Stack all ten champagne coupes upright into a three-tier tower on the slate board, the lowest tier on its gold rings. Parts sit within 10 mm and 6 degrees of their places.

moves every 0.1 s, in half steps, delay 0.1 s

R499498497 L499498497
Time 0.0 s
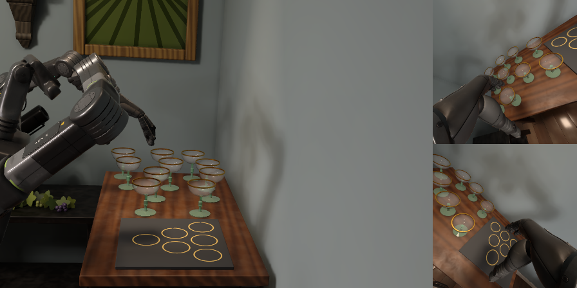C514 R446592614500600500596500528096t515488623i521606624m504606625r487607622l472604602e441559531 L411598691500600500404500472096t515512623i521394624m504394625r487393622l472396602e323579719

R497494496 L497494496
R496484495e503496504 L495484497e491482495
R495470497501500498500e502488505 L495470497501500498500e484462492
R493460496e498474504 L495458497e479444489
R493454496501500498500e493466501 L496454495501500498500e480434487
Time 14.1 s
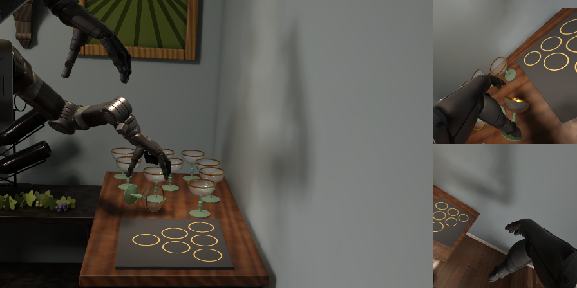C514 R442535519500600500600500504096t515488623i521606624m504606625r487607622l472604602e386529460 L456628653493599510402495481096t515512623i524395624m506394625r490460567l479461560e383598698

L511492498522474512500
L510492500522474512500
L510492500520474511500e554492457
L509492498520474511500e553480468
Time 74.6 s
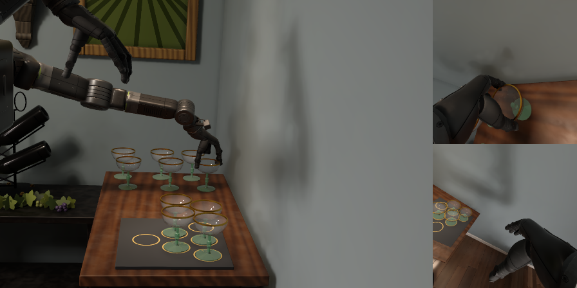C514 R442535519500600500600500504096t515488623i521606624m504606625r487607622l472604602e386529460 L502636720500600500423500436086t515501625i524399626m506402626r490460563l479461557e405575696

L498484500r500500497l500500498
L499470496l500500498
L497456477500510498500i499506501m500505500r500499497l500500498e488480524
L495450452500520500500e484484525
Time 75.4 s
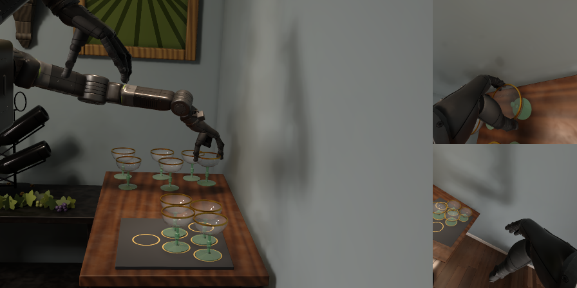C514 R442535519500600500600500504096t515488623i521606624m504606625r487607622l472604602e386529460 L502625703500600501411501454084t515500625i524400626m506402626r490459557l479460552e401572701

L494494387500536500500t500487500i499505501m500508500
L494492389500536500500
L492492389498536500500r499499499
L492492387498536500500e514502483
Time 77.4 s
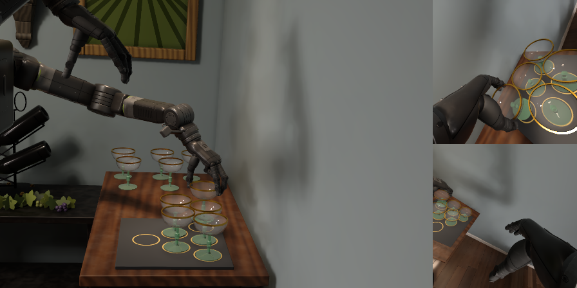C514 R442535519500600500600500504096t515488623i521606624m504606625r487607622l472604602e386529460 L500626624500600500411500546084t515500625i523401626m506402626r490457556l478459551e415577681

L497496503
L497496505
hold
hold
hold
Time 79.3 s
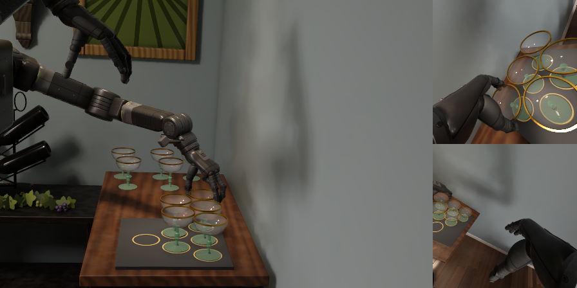C514 R442535519500600500600500504096t515488623i521606624m504606625r487607622l472604602e386529460 L500634624501600501412501547088t514502624i524399626m506401625r490457556l478459551e414580680

L500496502t500502500i500498500m500497500
L500482502500500502500t500507499i500498499m500494500r500501501l500501501
L497466505t501509498i500498499m500494500r501503503l501502503
L493450519500500502500t501507499i500496499r500502506l501502505
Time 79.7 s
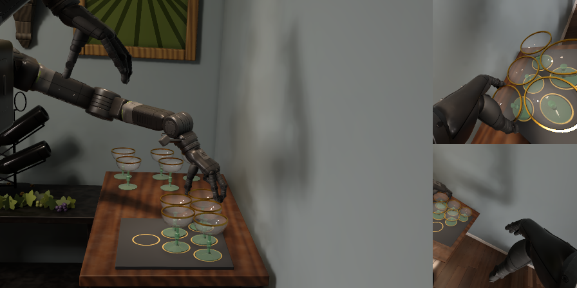C514 R442535519500600500600500504096t515488623i521606624m504606625r487607622l472604602e386529460 L500631624500600501412500547096t514508624i524399626m506396625r490459557l478460552e414579681

L486446540500502502500r500501504l501501503
L477452569r500500503l500500502
L469466593500504500500r500500502l500500502e460478573
L465480609498504500500r500500502
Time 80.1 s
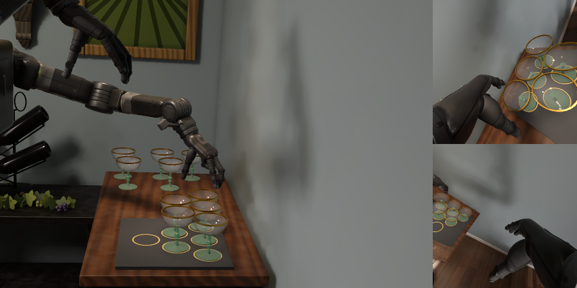C514 R442535519500600500600500504096t515488623i521606624m504606625r487607622l472604602e386529460 L495622637500600501412499548096t515512623i524394624m506394625r490460562l478461556e409575691

L464488613498504500500r500500502
L465494611500504502500r500500502l501500502
L465496609r500500502
L465498609500504500500r500500502
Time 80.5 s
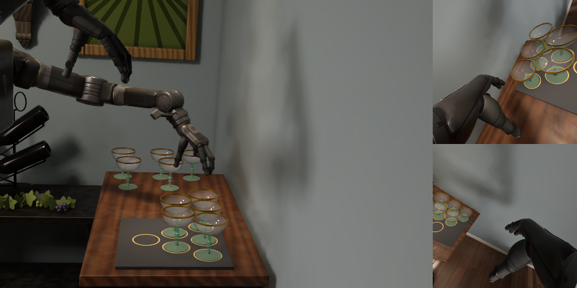C514 R442535519500600500600500504096t515488623i521606624m504606625r487607622l472604602e386529460 L488621659500600500414499550096t515512623i524394624m506394625r490460564l479461558e398572704

L463502608500504500500l500500501
L465504609500504500500r500500501
L465504611500504500500e450482537
L465506611500504500500
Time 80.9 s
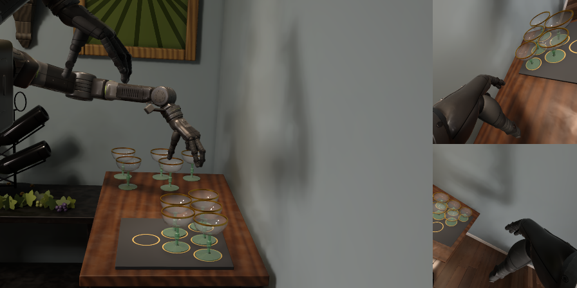C514 R442535519500600500600500504096t515488623i521606624m504606625r487607622l472604602e386529460 L481621681500600500415500553096t515512623i524394624m506394625r490460566l479461559e386570713

L465506609500504502500
L466508607500504502500
L466510607500504500500
L468512597500504500500
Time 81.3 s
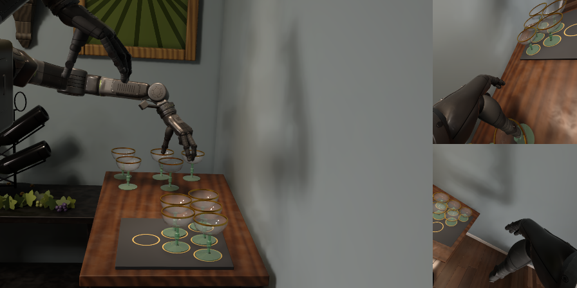C514 R442535519500600500600500504096t515488623i521606624m504606625r487607622l472604602e386529460 L473623703500600500417500555096t515512623i524394624m506394625r490460566l479461559e378568717

L471514584502504500500
L480514557
L490512535500502500500
L495506513
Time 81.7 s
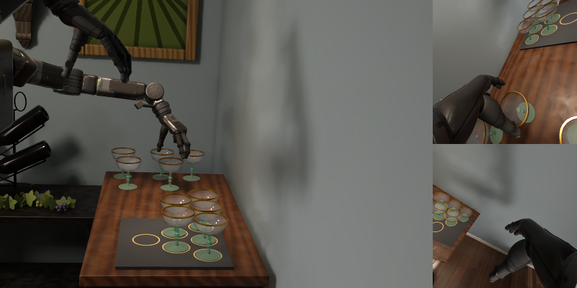C514 R442535519500600500600500504096t515488623i521606624m504606625r487607622l472604602e386529460 L469626716500600500418500557096t515512623i524394624m506394625r490460566l479461559e376568718

hold
L500498500502500500500
hold
hold
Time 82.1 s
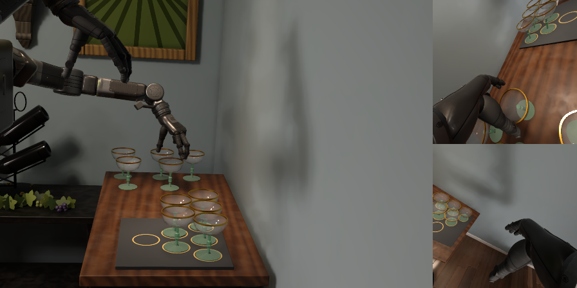C514 R442535519500600500600500504096t515488623i521606624m504606625r487607622l472604602e386529460 L469627717500600500418499557096t515512623i524394624m506394625r490460566l479461559e376569718

L500518498
L500538498
L500544498
L500534498
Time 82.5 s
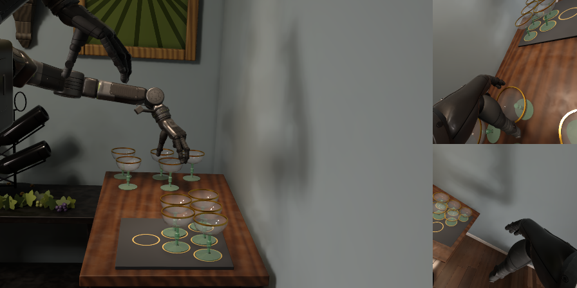C514 R442535519500600500600500504096t515488623i521606624m504606625r487607622l472604602e386529460 L469633717499600500418499557096t515512623i524394624m506394625r490460566l479461559e377571717

L500520500
hold
hold
hold
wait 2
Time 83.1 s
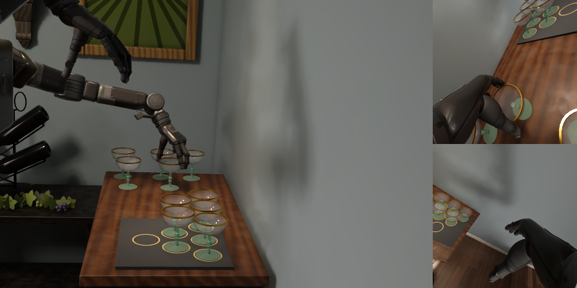C514 R442535519500600500600500504096t515488623i521606624m504606625r487607622l472604602e386529460 L469636717499600500418499557096t515512623i524394624m506394625r490460566l479461559e378573716

L501498496
Le501492502
hold
hold
hold
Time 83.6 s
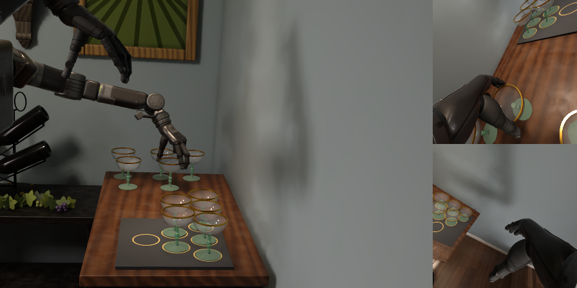C514 R442535519500600500600500504096t515488623i521606624m504606625r487607622l472604602e386529460 L469636716499600500418499557096t515512623i524394624m506394625r490460566l479461559e378571716

hold
Lt500495501i500509501m500505500
Lt500489501i500514501m500511500
L499500498t500489501i500513501m500512500
Lt500494500i500505500m500510500
Lt500497501i500502501m500499500
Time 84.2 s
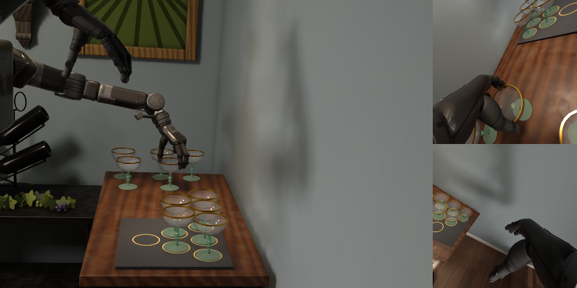C514 R442535519500600500600500504096t515488623i521606624m504606625r487607622l472604602e386529460 L469636716500600500418499557085t515504624i524405625m506405625r490460566l479461559e378572716

Lt500491502i499505501m500499500r500499498l500500498
Lt501484502i499508501m500502500r500500497l501500497
Lm500504500
L500498500t501484501i499510501m500506500r500500497l501499497
L500496498i499511501r500500497
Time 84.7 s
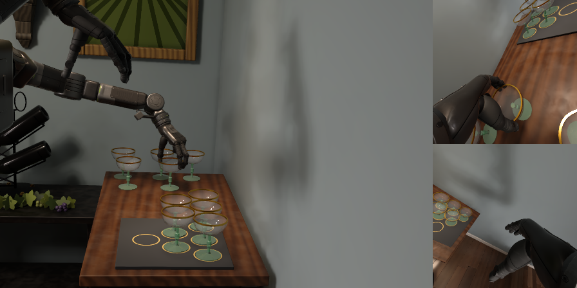C514 R442535519500600500600500504096t515488623i521606624m504606625r487607622l472604602e386529460 L469636716499600500418499557083t515502625i524404625m506404625r490460563l479461557e378572716

L499482496t501486501l500500498
L499466487499502498500r500500497l500500498
L496444466499508498500
L494430441500514500500r500499497l500499498
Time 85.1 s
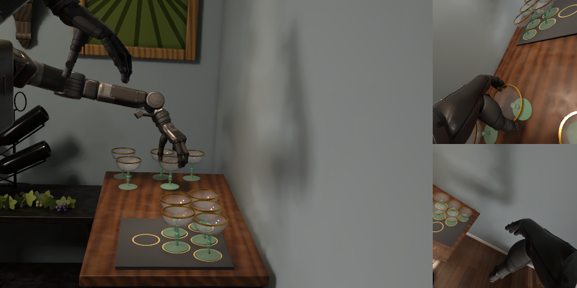C514 R442535519500600500600500504096t515488623i521606624m504606625r487607622l472604602e386529460 L469632715500600500419500558083t515502625i524404625m506405625r490460560l479460554e376570718

L491428418500516500500
L490436407500518500500
L489446401500518500500r500499498l500499499
L492450397498518500500
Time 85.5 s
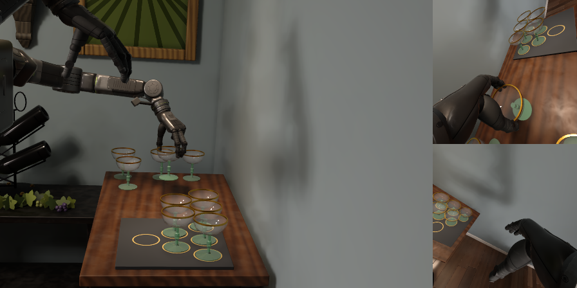C514 R442535519500600500600500504096t515488623i521606624m504606625r487607622l472604602e386529460 L468619698500600500426500567083t515502625i524404625m506405625r490459558l479460552e375566719

L491454395498518500500
L491456395500518500500r499499499l500499499e523494491
L490458390500518500500e530494489
L489462392500518500500
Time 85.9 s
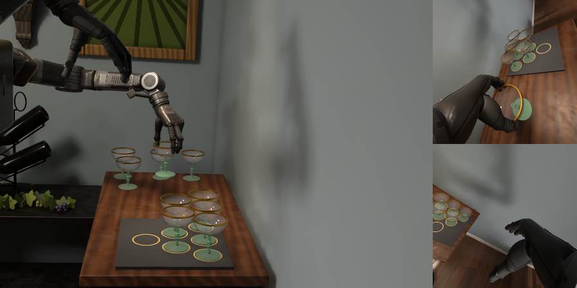C514 R442535519500600500600500504096t515488623i521606624m504606625r487607622l472604602e386529460 L467610677501600500435500576083t515502625i524404625m506405625r490458556l478458551e380565718

L490464390498518501500
L492464391498518500500
L490466390498518500500
L489468392500518500500
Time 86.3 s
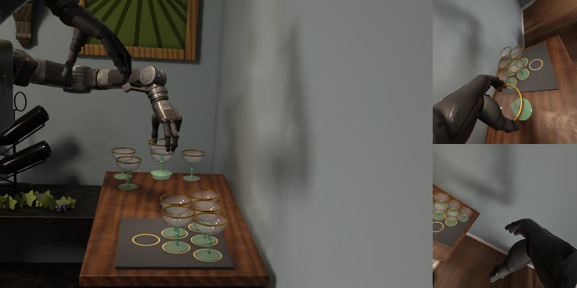C514 R442535519500600500600500504096t515488623i521606624m504606625r487607622l472604602e386529460 L465603655501600500445501584083t515502625i524404625m506405625r490458556l478458551e389566713

L489468392500518500500
L490470390500518500500e558496456
L490474390498518500500
L490478390500518500500
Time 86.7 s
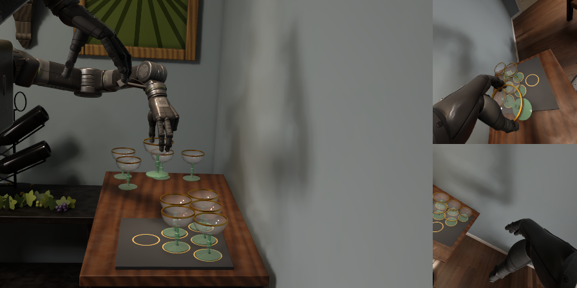C514 R442535519500600500600500504096t515488623i521606624m504606625r487607622l472604602e386529460 L464598632500600500456500590083t515502625i524404625m506405625r490458556l478458551e401566704

L488484390500518500500
L488486390500518500500
L489498394498518500500
L489514401498518500500
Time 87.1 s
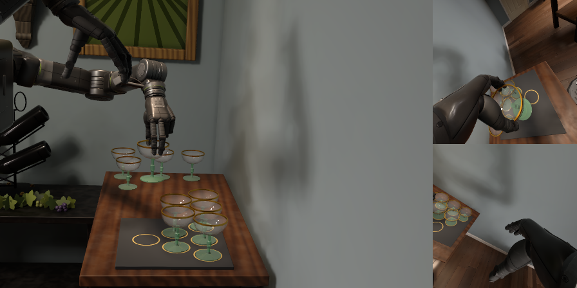C514 R442535519500600500600500504096t515488623i521606624m504606625r487607622l472604602e386529460 L462595610500600500468500595083t515502625i524404625m506405625r490458556l478458551e412567691

L491536426498518500500
L494556455500518500500e512522466
L496580483500516500500
L497594495499518498500
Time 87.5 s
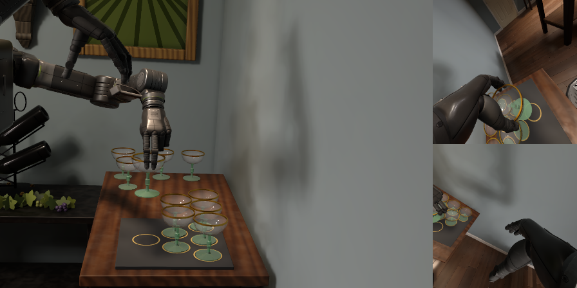C514 R442535518500600500600500504096t515488623i521606624m504606625r487607622l472604602e386529460 L462604596500600500481500598083t515502625i524404625m506405625r490458556l478458551e416572682

L498596501499518498500
L499584504500516500500
L500560502500512500500
L498536501498510500500
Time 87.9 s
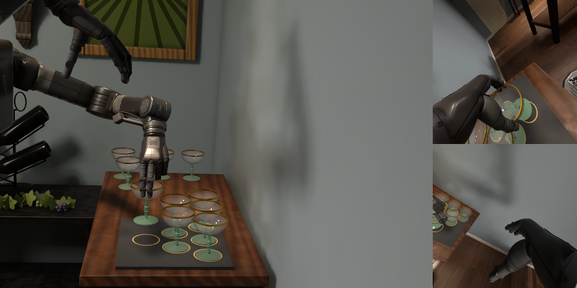C514 R442535519500600500600500504096t515488623i521606624m504606625r487607622l472604602e386529460 L462623596500600500492500600083t515502625i524404625m506405625r490458556l478458551e414581679

L498514501
hold
L500496502500500498500
hold
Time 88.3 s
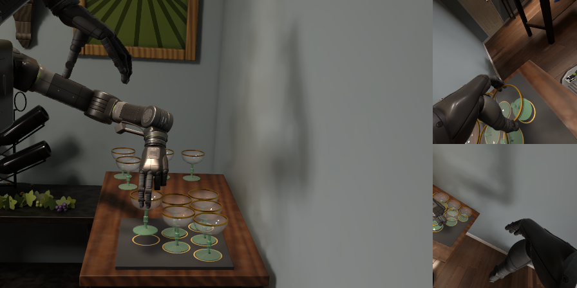C514 R442535519500600500600500504096t515488623i521606624m504606625r487607622l472604602e386529460 L462626596500600499496501600083t515502625i524404625m506405625r490458556l478458551e414582679

hold
L500510502502500500500
L501522502502500499500
L499530504
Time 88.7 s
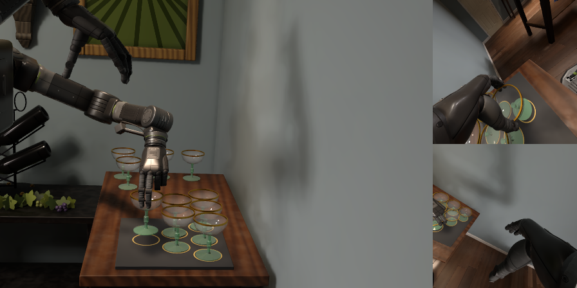C514 R442535519500600500600500504096t515488623i521606624m504606625r487607622l472604602e386529460 L462628596500600500496500600083t515502625i524404625m506405625r490458556l478458551e414583678

L497526503
L497520503t499486501r500499500
L500510502
L500504502
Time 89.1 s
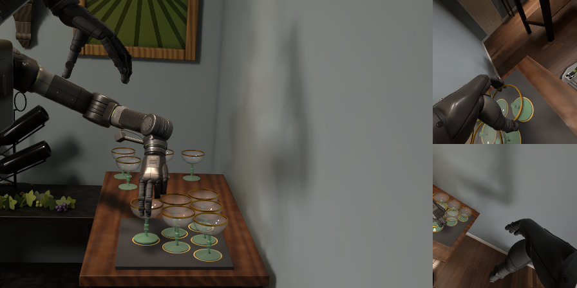C514 R442535519500600500600500504096t515488623i521606624m504606625r487607622l472604602e386529460 L462633596501600501496500600083t515502624i524404625m506405625r490457556l478458551e413585678

L498500501
hold
Lt502486501
hold
Lt501493501i500505501m500503500
L498498501t499500500i500499500m500499500
Lt499501500
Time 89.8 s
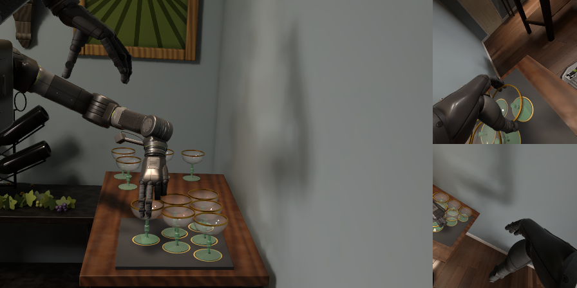C514 R442535519500600500600500504096t515488623i521606624m504606625r487607622l472604602e386529460 L462634596501600500496500600083t514503624i524404625m506405625r490457556l478458551e413585678

Lt500501500i500498500m500498500
Lt500502500i500498500m500498500
Lt500502500i500497500m500497500
L500488502t501507499i500495500m500492500r500502504l500502503
L500474502500500502500t501507499m500492500r500501503l500501503
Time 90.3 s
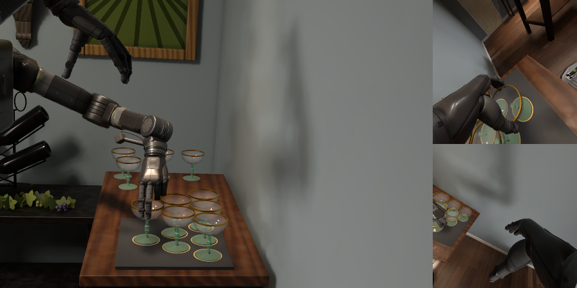C514 R442535519500600500600500504096t515488623i521606624m504606625r487607622l472604602e386529460 L462634596501600501496499600090t513506624i524400625m506401625r490457556l478458551e413585678

L497458512i500495499r500502507l501502506
L493450529500502502500t501502500r500500504l501501503e499474529
L486452556500504502500r500500504e488472549
L479462586500506500500r500500502l500500502
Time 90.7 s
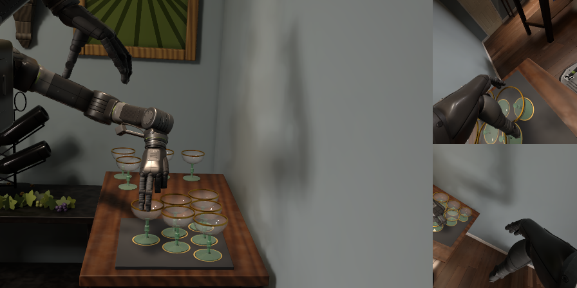C514 R442535519500600500600500504096t515488623i521606624m504606625r487607622l472604602e386529460 L461625599500600500497500600096t515513623i524395624m506394625r490459562l478460556e412580683

L473474604500506500500r500500502
L471484612500506500500r500500502
L471490610500508502500r500500502l500500502
L471494610500508502500r500501501
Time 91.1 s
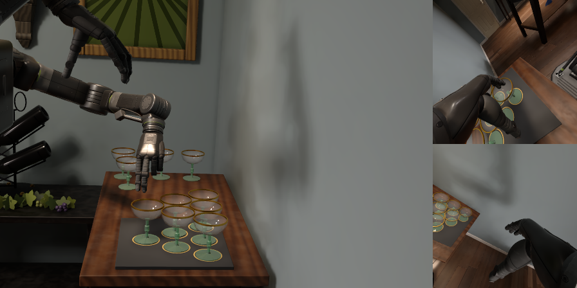C514 R442535519500600500600500504096t515488623i521606624m504606625r487607622l472604602e386529460 L456621620500600500501500600096t515512623i524394624m506394625r490459565l478460558e402577698

L473496611500506502500r500501501
L473498613500506500500l501501501e441476558
L473500613500506500500e442474552
L473500613502506500500e444474546
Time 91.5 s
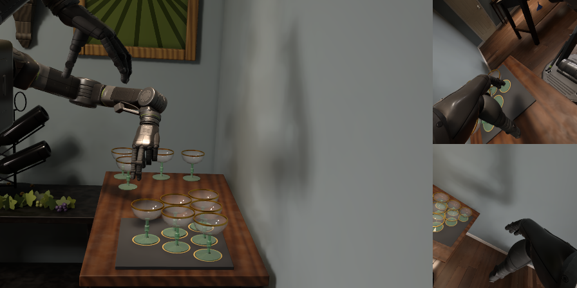C514 R442535519500600500600500504096t515488623i521606624m504606625r487607622l472604602e386529460 L450620642500600500506500600096t515512623i524394624m506394625r490460566l478461560e389573710

L474504609501506502500e447478539
L473504611501508502500
L473504611500508500500
L473504613500506500500
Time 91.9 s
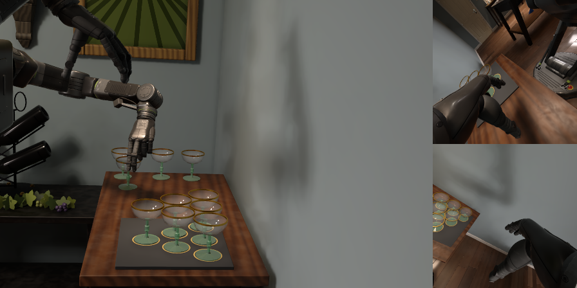C514 R442535519500600500600500504096t515488623i521606624m504606625r487607622l472604602e386529460 L444621665500600500511500599096t515512623i524394624m506394625r490460566l479461560e378569717

L473504611500506500500
L473506611502506500500
L473506611502508500500
L472508608
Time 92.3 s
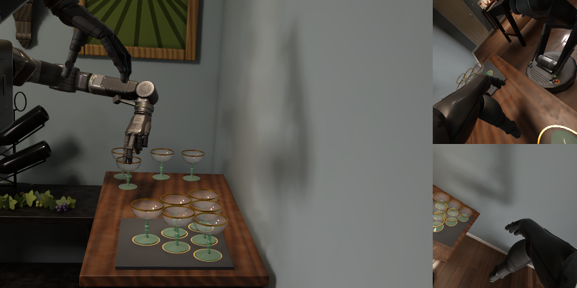C514 R442535519500600500600500504096t515488623i521606624m504606625r487607622l472604602e386529460 L438622688500600500515500599096t515512623i524394624m506394625r490460566l479461560e370565721

L475508603500506502500
L477512593501508502500
L482514572502508500500
L489514547
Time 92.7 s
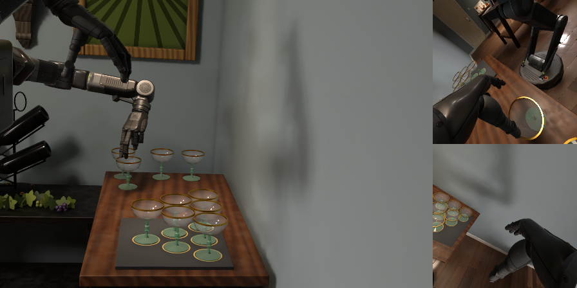C514 R442535519500600500600500504096t515488623i521606624m504606625r487607622l472604602e386529460 L432625708500600499520501598096t515512623i524394624m506394625r490460566l479461560e367564722

L494510523
hold
hold
hold
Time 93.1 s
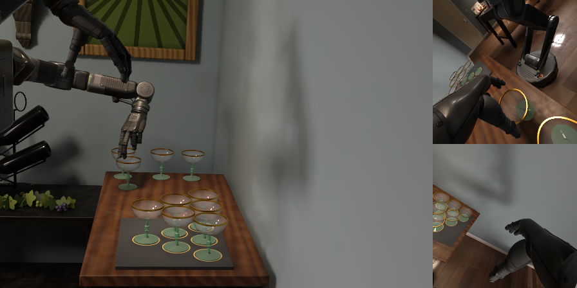C514 R442535519500600500600500504096t515488623i521606624m504606625r487607622l472604602e386529460 L431626713500600500521500598096t515512623i524394624m506394625r490460566l479461560e367564722

hold
hold
hold
L500498498
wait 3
L502520499500502500500e507500498
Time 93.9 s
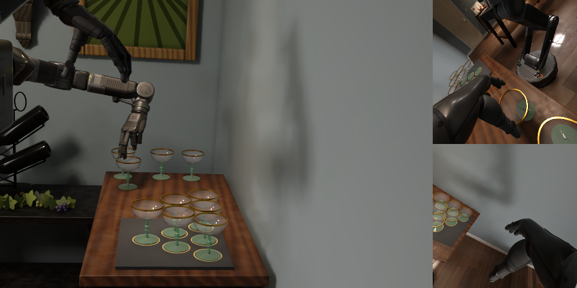C514 R442535519500600500600500504096t515488623i521606624m504606625r487607622l472604602e386529460 L431626713500600500521500598096t515512623i524394624m506394625r490460566l479461560e368564722

L503540497
L503544497
L500536498
L500520500
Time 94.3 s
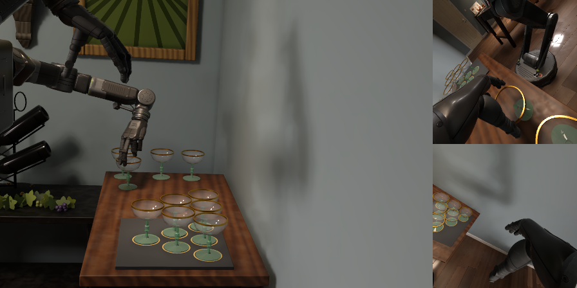C514 R442535519500600500600500504096t515488623i521606624m504606625r487607622l472604602e386529460 L432635712500600500522500598096t515512623i524394624m506394625r490460566l479461560e370567721

hold
hold
hold
L500500500t500493502i500505501m500505500
Lt500487502i500511501m500511500
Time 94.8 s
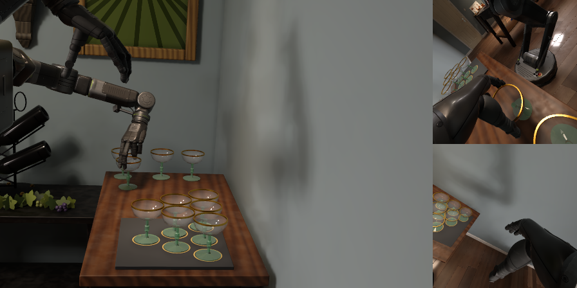C514 R442535519500600500600500504096t515488623i521606624m504606625r487607622l472604602e386529460 L432636712500600500522500598096t515511623i524395625m506395625r490460566l479461560e370567721

L500500498t500486501i500512501m500512500
Lt500495501m500505500
Lt501494503i499500501m500499500r500500499l500500499
Lt501487505i499502502m500501501r500500497l500500497
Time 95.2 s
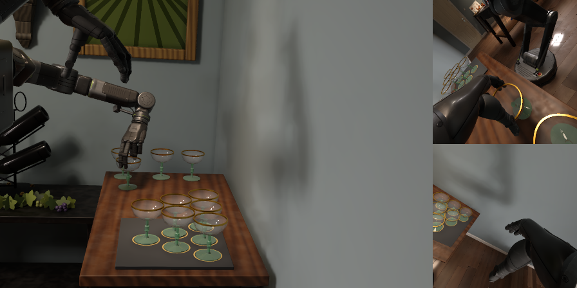C514 R442535519500600500600500504096t515488623i521606624m504606625r487607622l472604602e386529460 L432636712500600500522500598091t515508624i524402625m506401625r490460566l479461560e370567721

Lt500484504i499505502m500504501l501500497
Lt500488502i499508501m500506500r500500497
Lt500491502i499510502m500507500r500500497l501499497
L500498500
L500484498r500500497
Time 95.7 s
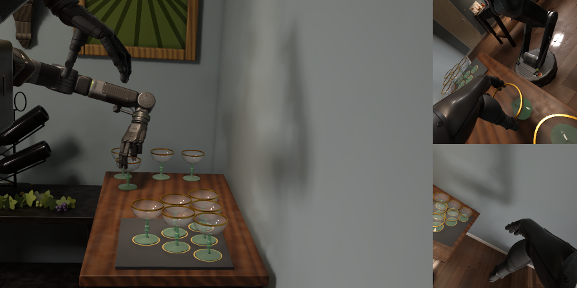C514 R442535519500600500600500504096t515488623i521606624m504606625r487607622l472604602e386529460 L432636712500600500522500598086t515503626i524402626m506402626r490460562l479461556e370567721

L504466493t499490501i500507501m501505500r500500497l500500498
L512440474500498500500
L522424452500494500500m501504500r500499497l500500498
L534426430500492500500
